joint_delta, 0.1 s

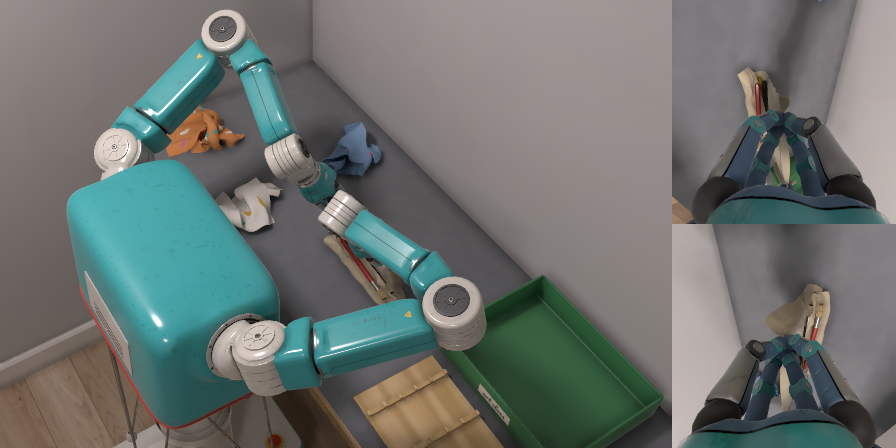R joints 102 54 -74 133 -106 89 146, 419 -123 165, 51 1 -86, -62 70 -36, 0, tips 0 -5 124, 8 0 125, 0 6 128, -7 0 128. L joints 117 41 -87 124 -101 80 155, 412 50 167, 51 -1 -86, 61 71 36, 0, tips 0 6 125, 7 0 124, 0 -7 125, -6 0 125. Torso joints 313. Base. Camera -270 -937 1484, 37 53 -76, 83 -55 2

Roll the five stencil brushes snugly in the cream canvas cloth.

R500502504504508500502500t500519488i472500480m500466479r533500478 L502499504501510503499500t500480487i475500482m500526481r528500480 B500500500
